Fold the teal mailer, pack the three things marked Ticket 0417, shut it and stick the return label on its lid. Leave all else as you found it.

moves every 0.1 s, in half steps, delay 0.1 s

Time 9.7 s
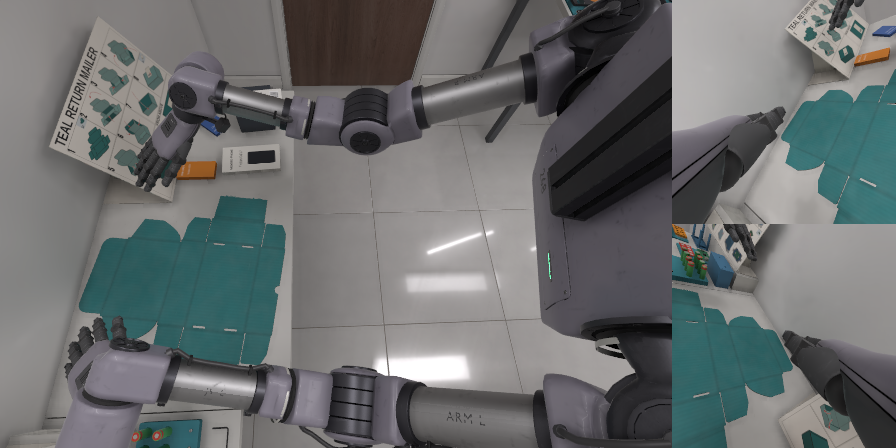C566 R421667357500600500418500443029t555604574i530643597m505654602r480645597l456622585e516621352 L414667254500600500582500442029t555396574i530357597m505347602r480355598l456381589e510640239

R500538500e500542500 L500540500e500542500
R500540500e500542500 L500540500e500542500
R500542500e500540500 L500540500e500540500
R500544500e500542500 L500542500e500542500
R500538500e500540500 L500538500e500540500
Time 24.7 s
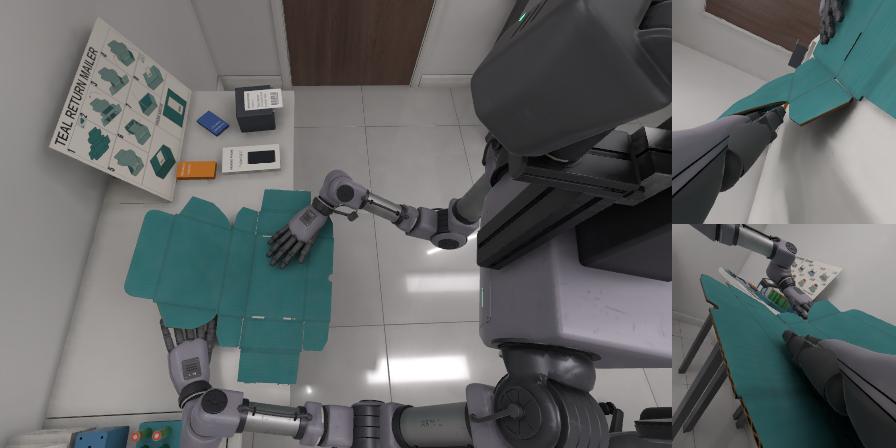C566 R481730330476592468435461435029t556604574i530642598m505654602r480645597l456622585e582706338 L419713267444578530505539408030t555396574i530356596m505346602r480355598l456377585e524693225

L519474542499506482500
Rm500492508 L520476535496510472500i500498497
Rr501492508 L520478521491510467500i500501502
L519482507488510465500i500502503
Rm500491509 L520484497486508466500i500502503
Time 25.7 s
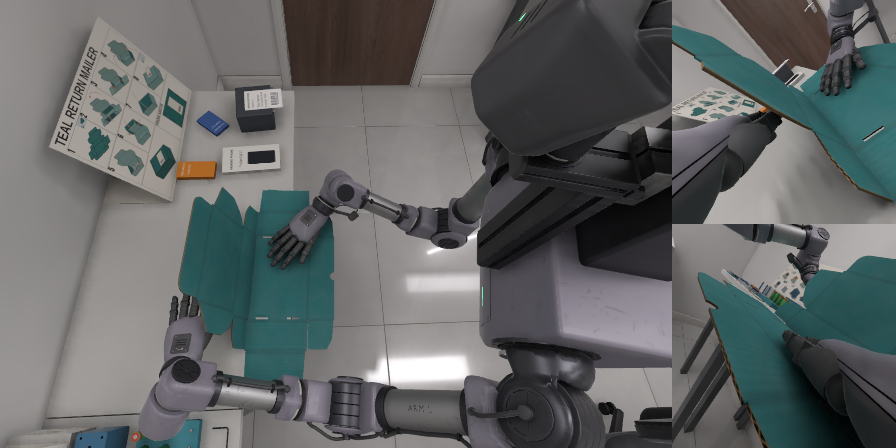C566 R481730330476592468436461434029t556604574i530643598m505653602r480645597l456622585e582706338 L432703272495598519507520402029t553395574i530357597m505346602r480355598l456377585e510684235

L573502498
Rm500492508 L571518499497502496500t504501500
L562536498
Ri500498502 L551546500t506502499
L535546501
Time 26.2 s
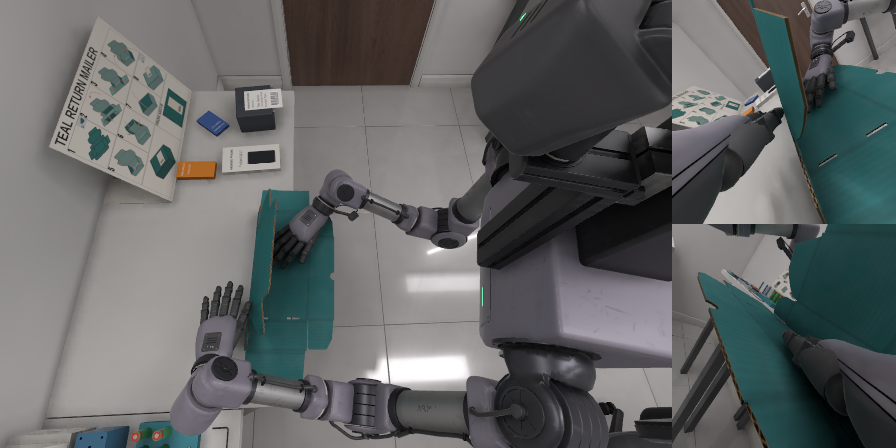C566 R481730330476592468436461434029t556604574i530643598m505653602r480645597l456622585e582706338 L449708272499599517507517402029t554395574i530357597m505346602r480355598l456377585e522693234

Ri500498502 L520542499t506502499
L512536498500500500500t504501500
Ri500499501 L510536498502498502500
L508528499502498502500
Lt502501501
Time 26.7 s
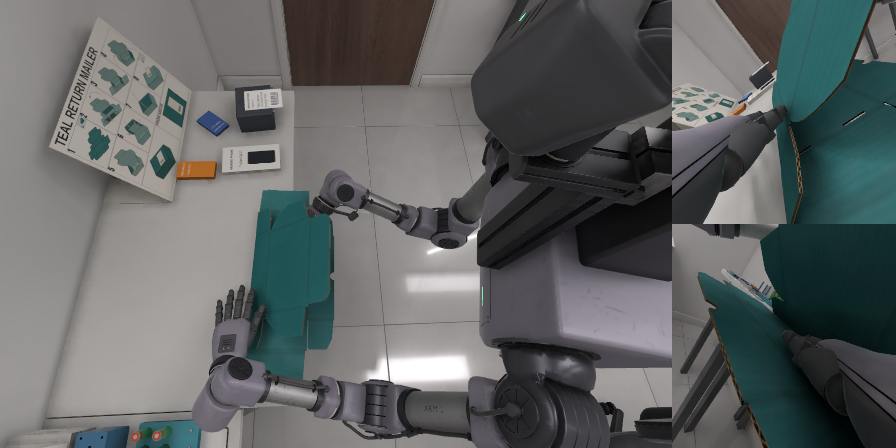C566 R481730330476592468436461434029t556604574i530643597m505654602r480645597l456622585e582706338 L452717273499598519508519402029t557396574i530357597m505346602r480355598l456377585e528697233

Rr501492509 Lt502501501
Rm500491509
L506506497
Rr501492508l500499500 L506514499502498502500
Rr501493508 L510528498507494503500t502501501
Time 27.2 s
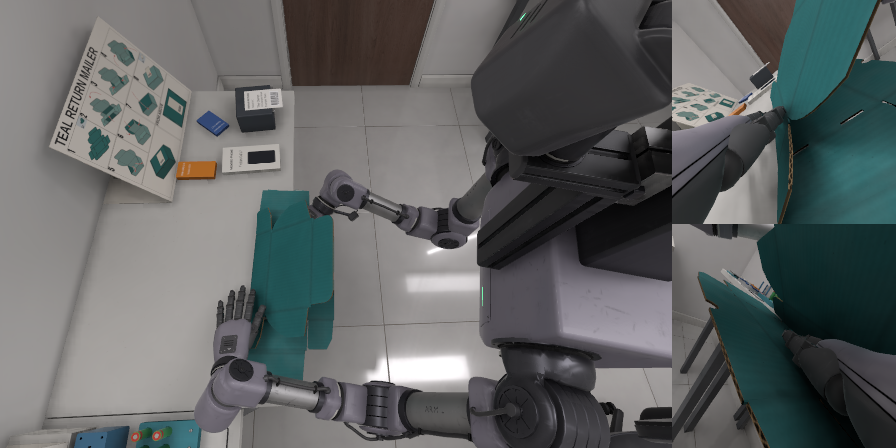C566 R481730330476592468436461434029t556604574i530643597m505653602r480645597l456622585e582706338 L452717273499598521508521403029t556396574i530357597m505346602r480355598l456377585e528697232

L510532498507494503500
hold
Rr501490510l500501500 Lt503502501
Ri500499501r501489511 L505516495t502501501
Rr501489510l500499501 Lt501501501
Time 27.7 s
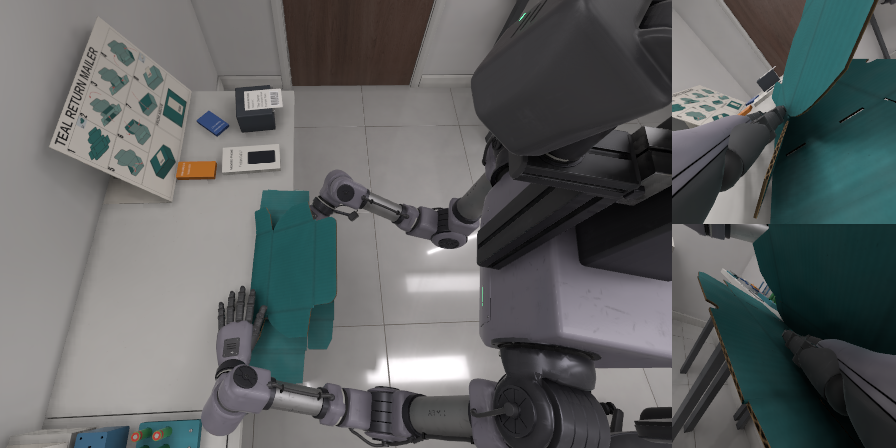C566 R481730330476592468436461434029t556604574i530643597m505653602r480645597l456623584e582706338 L452719273499596526511526404030t557396574i530357597m505346602r480355598l456377585e531698230

Rr501491508l500499501
Rr501492507 Lt502502501
Lt500501502
Rm500491510r501491509
hold
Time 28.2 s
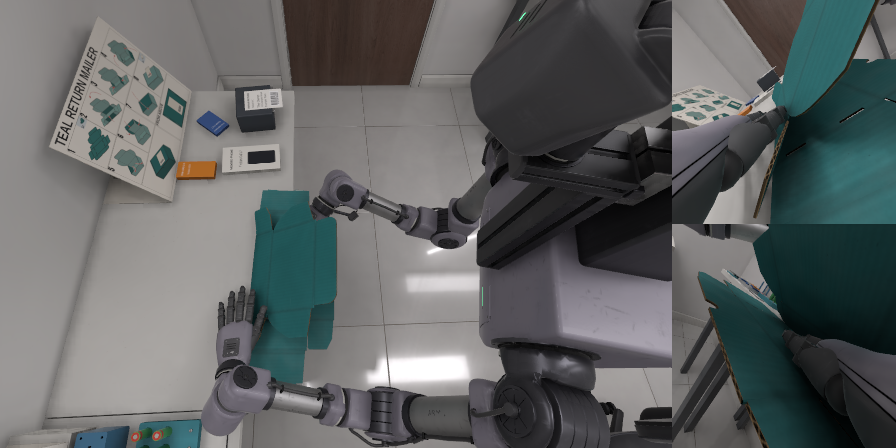C566 R481730330476592468436461434029t556604574i530643597m505654601r480645597l456622585e582706338 L452719273499596526511526404030t557397574i530357597m505346602r480355598l456377585e531698230

hold
Rm500491509 L505516495492500503500
Rm500491510
Rr501491510l500499501
hold
Rm500487512
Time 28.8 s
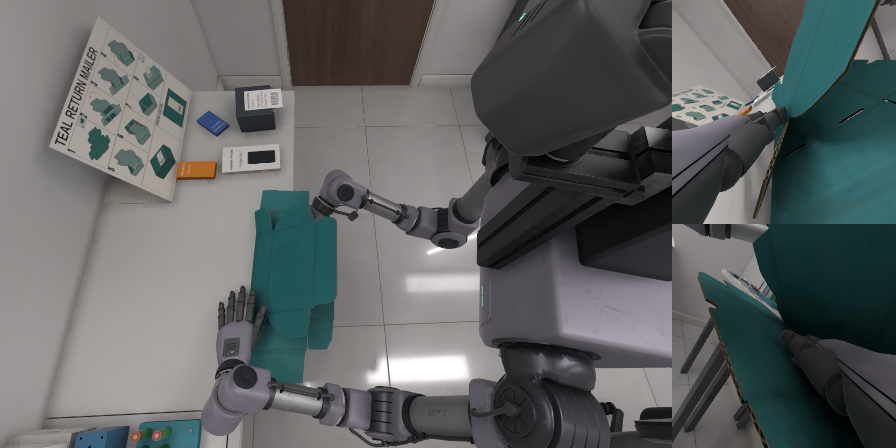C566 R481730330476592468436461434029t556604574i530643597m505654602r480645597l456622585e582706338 L452719273499596526511526404030t557396575i530357597m505346602r480355598l456377585e531698230

Rm500491509r501491509 L501498494488504504500t500500501
Rm500488511 L497470492482508503500
Rm500491508 L487450494482508503500
Ri500500501m500492508 L481440497t502501500
Rm500492508 L471444499t502501500
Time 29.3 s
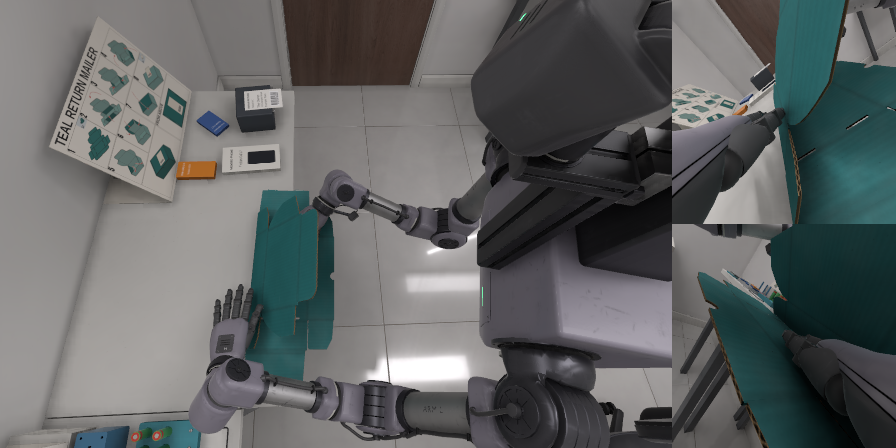C566 R481730330476592468436461434029t556604574i530643597m505653602r480645597l456622585e582707338 L450710272499598518507518402029t554396575i530357597m505346602r480355598l456377585e524694234

L463452498
Ri499497503 L451466498
Ri499496504l500499501 L445478497502500502500
Ri500498503m500491509 L443492497t501500499
Ri500501500l500499502 L441506497503500504500t500499499
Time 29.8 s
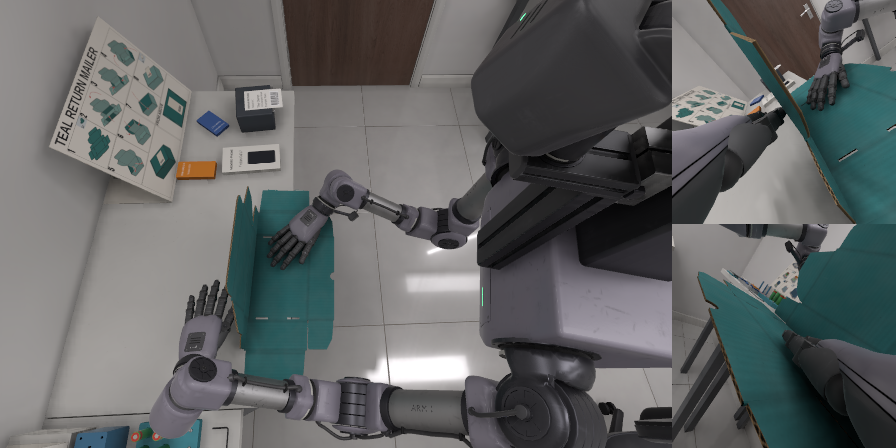C566 R481730330476592468436461434029t556604574i530643598m505653602r480645597l456622585e582706338 L436702272499598519506519402030t556397575i530357597m505346602r480355598l456377585e511685235

L441516497503498508500
Ri500498502l500499501 L441522497502498510500
Ri500499500 L457520497501498508500
Ri499497503l500501499 L482510499t501500500
Ri500501498r501491509l500500501
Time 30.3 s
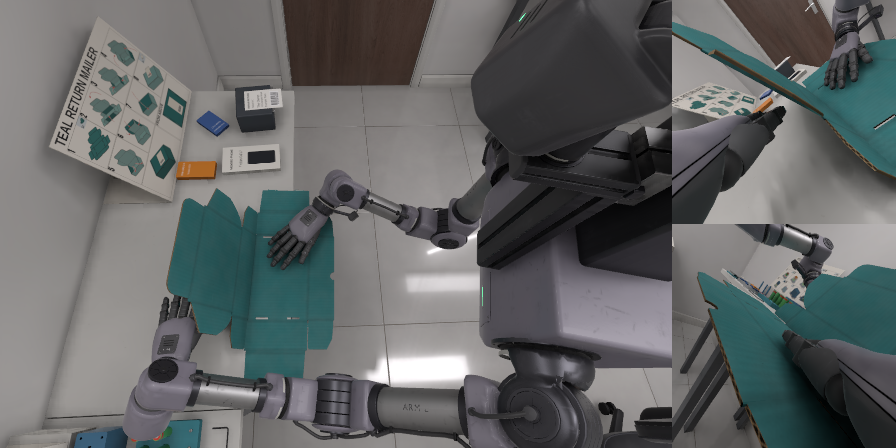C566 R481730330476592468436461434028t556604574i530642598m505653602r480645597l456622585e582706338 L424706272494598521506521402029t556396574i530357597m505346602r480355598l456377585e504677237

Ri500501498 Lt499500500
Ri500501497l500499500 Lt497499500
Rl500498502 Lt496499500
Ri500501497l500499500 Lt499500500
Ri500501497m500492509l500500499 L504502497
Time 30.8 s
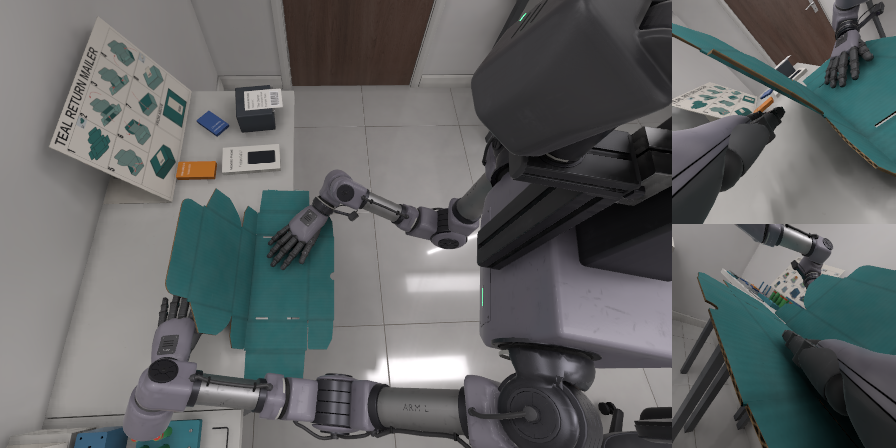C566 R481730330476592468436461434029t556604574i530643598m505653602r480645597l456622586e582706338 L424706272493598520506521402029t554395574i530357597m505346602r480355598l456377585e504678237

Ri500501497l500500499
Ri500501496l500501500
Ri500498500l500500501 L502502498
Ri500501497m500492509
R508514499m500492508 L501502494
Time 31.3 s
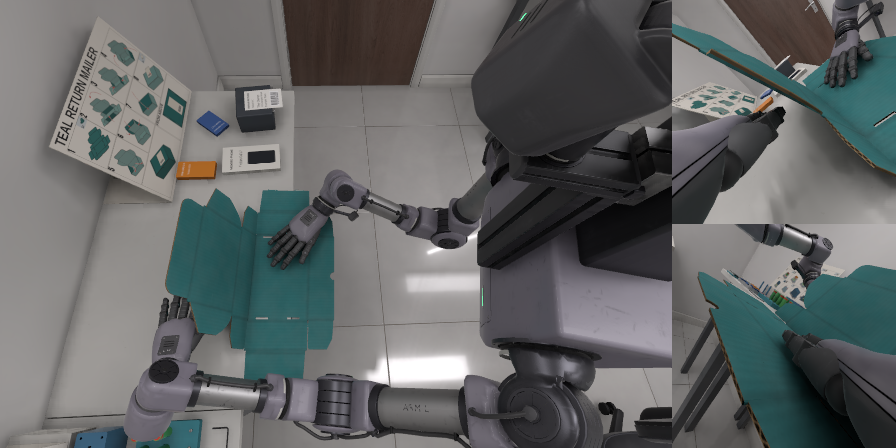C566 R481730330477592468436461434029t556604574i530643596m505654602r480645597l456622585e582706338 L424706272493598520506521402030t555396574i530357597m505346602r480355598l456377585e504678236

R508498499i500501500m500493508 L498506476
R508480499i500499502m500492508r501491510 L495510456
R508464499505500493500m500493507 L493512446
R507450503502500498500m500496503r501494506 L494510438
R503438508495500505500i500500501m500504496r500501499 L495504430
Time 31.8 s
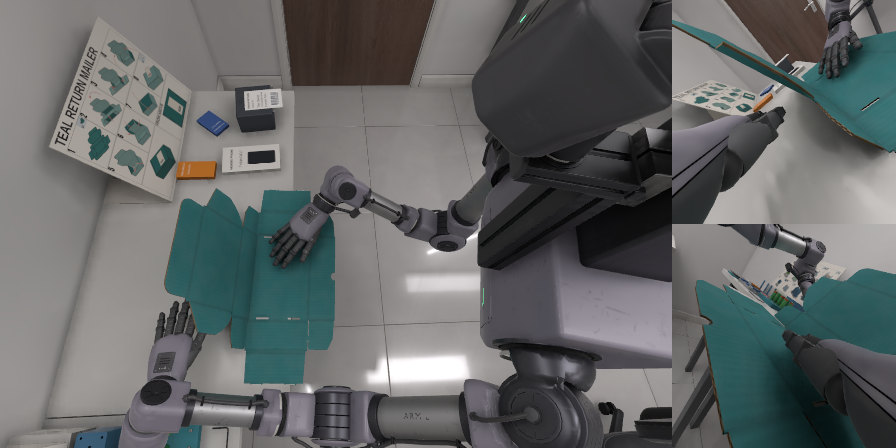C566 R483722330479593470435464433025t556604574i530643596m505646610r481636607l456622585e580706336 L422708260493598520506521402030t555396574i530357597m505346602r480355598l456377585e503676229

R500434512491500509500m500507493r499507492 L498492425
R501430516490500514500m500506494r499508491 L509470428
R500430514488502514500 L517446441
R498434514486502514500m500501498r500503497 L524428458
R498434514486502514500 L527416469
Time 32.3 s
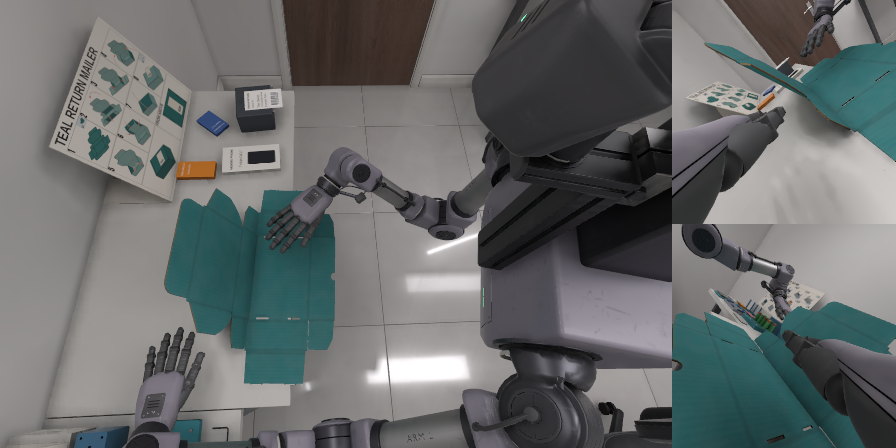C566 R483704334468587462439450438029t556604574i530644597m505653603r480644598l456622585e581707348 L425698244493598520506521402030t555396574i530357597m505346602r480355598l456377585e504674216

R498432514488500516500 L528412475500500500500
R498432512488500516500 L529412477
R496430513486502516500 L528410475
R496432513486502514500 L528410475
R496430513486502514500 L528406475
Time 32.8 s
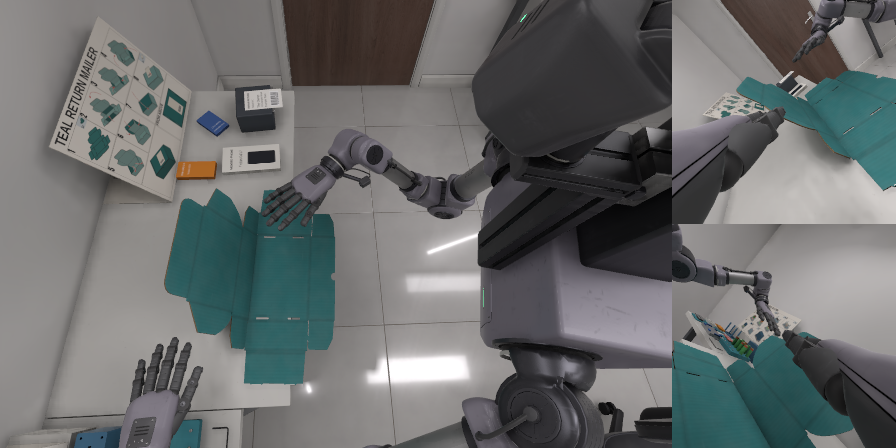C566 R481685337456577453447436445029t556604574i530643597m505653602r480645597l456622585e582705363 L433674237492598520506520402030t555396574i530357597m505346602r480355598l456377585e506669204

R496436511488502514500 L527416477
R497460505493500509500 L516450485
hold
R500500500
hold
